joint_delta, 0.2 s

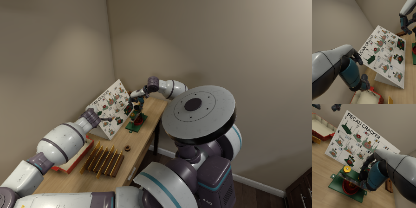R joints 78 59 -42 119 62 -76 26, 693 -250 180, 2 0 -100, 93 38 2, 24, tips 14 28 153, 31 89 154, 9 56 87. L joints 119 52 -92 123 43 -56 59, 730 80 233, 33 -7 -94, -84 43 -32, 23, tips 24 -28 133, 25 -89 136, 9 -54 93. Torso joints 453. Base. Camera -61 405 1011, 51 -59 -63, -73 -68 6

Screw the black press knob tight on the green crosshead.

R500500500500500500500485t484512500i515489500m500500499 L500500500500500500500499t500500500i500499500m500500500 B500500500
